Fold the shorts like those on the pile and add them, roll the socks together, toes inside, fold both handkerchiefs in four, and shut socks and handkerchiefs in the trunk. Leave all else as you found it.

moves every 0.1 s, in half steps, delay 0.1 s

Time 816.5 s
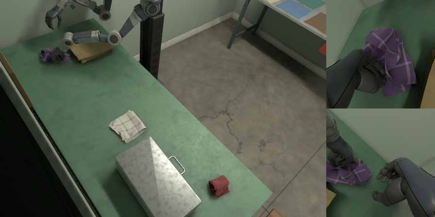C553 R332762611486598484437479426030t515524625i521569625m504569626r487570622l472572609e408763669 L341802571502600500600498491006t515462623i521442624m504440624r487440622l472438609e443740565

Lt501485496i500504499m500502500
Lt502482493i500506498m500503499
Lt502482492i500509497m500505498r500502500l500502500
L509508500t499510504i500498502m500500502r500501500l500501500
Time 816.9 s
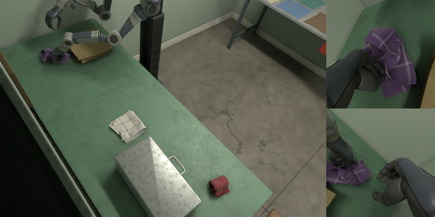C553 R332762611486598484437479426030t515524625i521569625m504569626r487570622l472572609e408763669 L341802571502600500600498491000t515452620i521443624m504443623r487442622l472440609e443740565

Li500500502m500500502
Lt500507503i500498501m500498502r500502500l500502500
Lt501492498i500503499m500501500r500504500l500504500
Lt500496500i500503500m500504500r500506500l500505500
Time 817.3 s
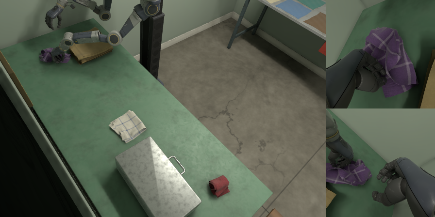C553 R332762611486598484437479426030t515524625i521569625m504569626r487570622l472572609e408763669 L342802571502600500600498491002t515460624i521444625m504443625r487444622l472442609e443740565

Li500502501r500506499l501505500
Lt500499501i500502501m500504501r500506499l501505500
Lt500496500i500504500m500504500l500505500
Li500505500m500505500l500503500
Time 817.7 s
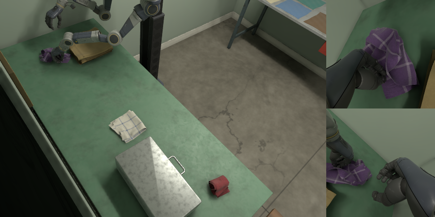C553 R332762611486598484437479426030t515524625i521569625m504569626r487570622l472572609e408763669 L341802571502600500600498491000t515458625i521446626m504448625r487451621l472449609e443740565

Lt500495500i500506499m500505500
Lt501495499m500502500
Lt502485495i499508497m500503498
Lt503472488i498516493m501508496
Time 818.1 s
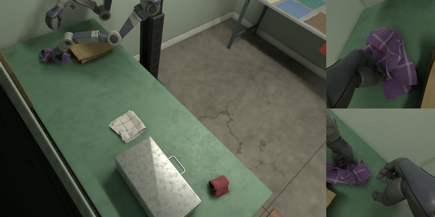C553 R332762611486598484437479426030t515524625i521569625m504569626r487570622l472572609e408763669 L341802571502600500600498491000t514457626i521449626m504451626r487453621l472451609e443740565

Lt505467484i498519491m501509495
Lt505468485
hold
Li498519492m502509496
hold
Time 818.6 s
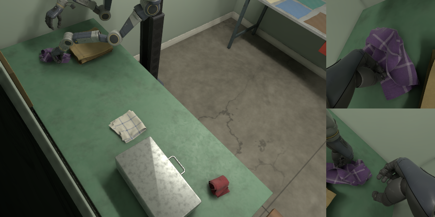C553 R332762611486598484437479426030t515524625i521569625m504569626r487570622l472572609e408763669 L341802571502600500600498491000t513452624i521449626m503452625r487453621l472451609e443740565

hold
hold
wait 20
L504496500t506473487i498516493m502507496l500499500
L509494500t504485494i499509497m502503498r500498500l500498500
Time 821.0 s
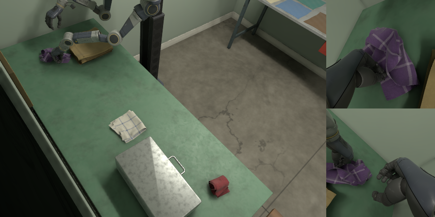C553 R332762611486598484437479426030t515524625i521569625m504569626r487570622l472572609e408763669 L342802571502600500600498491000t513453624i521450626m503453625r487453621l472451609e443740565

L508488497t502508500i500495500m501493500r500493500l501494500
L510484498t501504500i498499500m500497500r500497500l500497500
L509480500499498497500t501510500i499493500m500490501r500490501l500490500
L511484501500496496500t502503500i500498499m500497500r500497500l500496500
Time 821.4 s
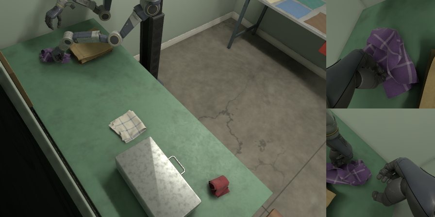C553 R332762611486598484437479426030t515524625i521569625m504569626r487570622l472572609e408763669 L343800571503600500600497491000t513458624i521449626m504448625r487448621l473447609e445741564

L513488501500494496500t502510500i500489500m501490500r501490500l500493500
L514498502498494495500t501503500i500496500m500498500r501498500l500498500
L514506502500496496500t500510500i500489500m500491500r500491500l500493500
L514510502500498496500t500511500i500489500m500490500r500491500l500492500
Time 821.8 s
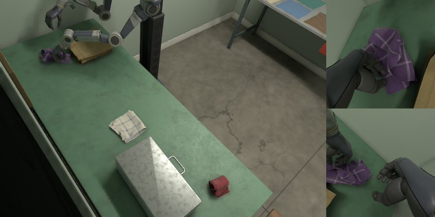C553 R332762611486598484437479426030t515524625i521569625m504569626r487570622l472572609e408763669 L345798571507600499600493495010t515466624i521441626m504440626r488440621l473439609e445741564

L511508501r500491500l501491500
L506502501t500505500r500495500l500493500
hold
hold
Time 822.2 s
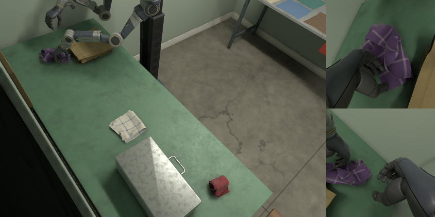C553 R332762611486598484437479426030t515524625i521569625m504569626r487570622l472572609e408763669 L347799571509600499599491496030t515476624i521431626m504430626r488431621l473430609e446742564

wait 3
L503498499
hold
hold
L503502499
L503506499
L502506501
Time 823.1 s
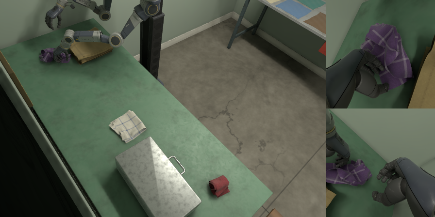C553 R332762611486598484437479426030t515524625i521569625m504569626r487570622l472572609e408763669 L347800571509600499599491496031t515476625i521430626m504430626r487430621l473428609e446742564

L502506501
hold
hold
hold
L503502499
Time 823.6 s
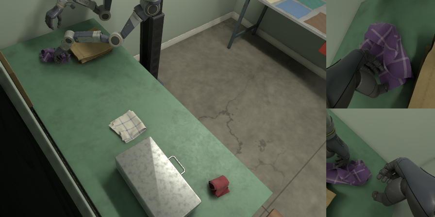C553 R332762611486598484437479426030t515524625i521569625m504569626r487570622l472572609e408763669 L346801571509600499600491496031t515476625i521431625m504430626r487430621l473428609e446742564

L504504500
L504506500
hold
L504506500
L504508500i500498500m500499500
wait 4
L507508499500498500500i500497501
L507510499501498503500m500498501
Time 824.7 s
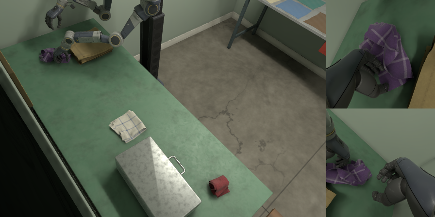C553 R332762611486598484437479426030t515524625i521569625m504569626r487570622l472572609e408763669 L346801571508600499600492496030t515476625i521431625m504431625r487430621l473428609e445742565

L507510499501500503500i499496501
hold
hold
L504512500i500496501m500497501
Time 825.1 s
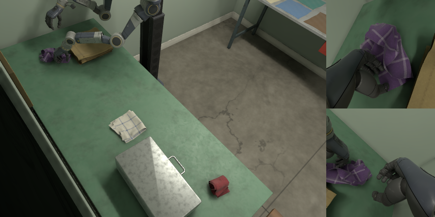C553 R332762611486598484437479426030t515524625i521569625m504569626r487570622l472572609e408763669 L346801571505600500600495496030t515476625i520431625m504431625r487430621l473428609e447743564

hold
L507510499499500497500
Li501495501
Li501495501
hold
Lm500497501
Lt500496499i500499500m500499500r500505500l500505500
Lt501492499i500503500m500502500
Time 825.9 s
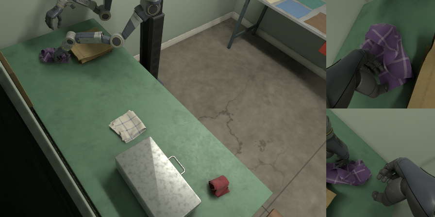C553 R332762611486598484437479426030t515524625i521569625m504569626r487570622l472572609e408763669 L346801571505600500600495496031t515476624i521431625m504430625r487430621l473428609e447743564

Lt500498500i500501500m499500500
L506510501498500499500t500493499i500504500m500502500r500502500l500502500
Lt500502500i500499500m500499500
Lt500494499i500502500m500501500r500501500l500501500
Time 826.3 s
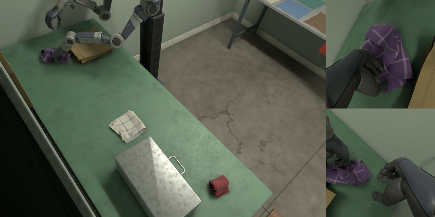C553 R332762611486598484437479426030t515524625i521569625m504569626r487570622l472572609e408763669 L346802571504600499600496496022t515469624i521434625m504432625r488435621l472433609e447744564

L509510500501500498500t500501501i500501501m500502501
Li500502501m500504501
Lt500501501i500503501m500504501r500501500l500501500
Lt500498500i500501500m500501500r500503500l500503500
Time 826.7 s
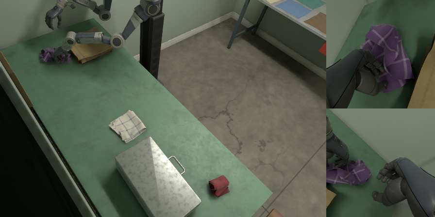C553 R332762611486598484437479426030t515524625i521569625m504569626r487570622l472572609e408763669 L346801571504600500600496496020t515470624i521435625m504435625r488436621l472434609e448744564

L509512500498500499500t501490498i500505499m500502499r500504500l500504500
Lt500497499i500503499r500505500l500505500
Lt500492498i500506499m500503500
Lt501486495i500509498m500505499
